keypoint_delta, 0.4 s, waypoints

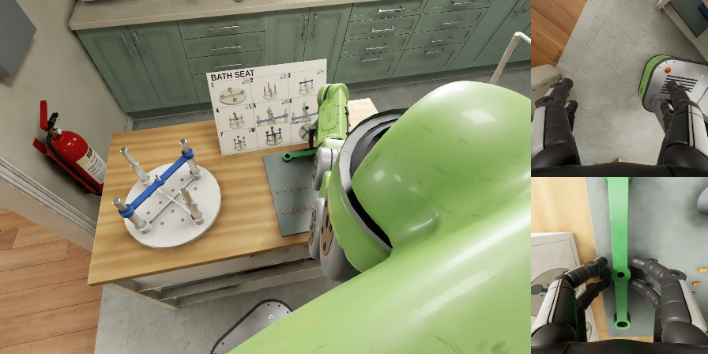R 200 770 611, 0 100 0, 19 0 -98, 32, tips 19 -24 147, 18 24 147, -18 24 146, -18 -24 146. L -444 897 -258, 0 100 0, 67 0 74, 126, tips 18 74 147, 18 -74 147, -18 -74 147, -18 74 147. Base. Head -40 57. Camera 1633, 0 84 54, 100 0 0

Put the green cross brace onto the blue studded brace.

R500502501501500490499499506t500506500i500494500m500495500r500505500 L501500500498500500498500500 B500500500
